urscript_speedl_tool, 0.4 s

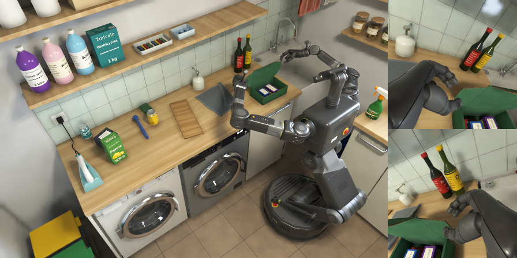R 585 1206 1844, -79 50 -34, -40 0 92, 28, tips 15 25 125, 24 69 125, 6 69 125, -10 40 66, -22 39 60. L 266 1207 1634, 63 50 60, 69 0 -73, 29, tips 15 -25 125, 24 -69 125, 6 -69 125, -10 -40 66, -22 -39 60. Base. Camera 1401, -5 72 70, 100 8 0

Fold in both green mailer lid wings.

speedl(in_tool([-0.006, -0.002, 0.064, -0.06, 0.00, 0.04]), a=5) # right
rq_move(224) # right
set_thumb([-0.001, 0.014, 0.000]) # right
set_index([0.000, -0.014, 0.000]) # right
set_middle([0.000, -0.015, 0.000]) # right
set_ring([0.000, 0.000, 0.000]) # right
set_little([0.000, 0.000, 0.000]) # right
speedl(in_tool([0.006, -0.014, 0.085, -0.06, -0.01, 0.03]), a=5) # left
rq_move(219) # left
set_thumb([0.000, -0.014, 0.000]) # left
set_index([0.000, 0.015, 0.000]) # left
set_middle([0.000, 0.014, 0.000]) # left
set_ring([0.000, 0.000, 0.000]) # left
set_little([0.000, 0.000, 0.000]) # left
set_base([0.000, 0.000, 0.000])
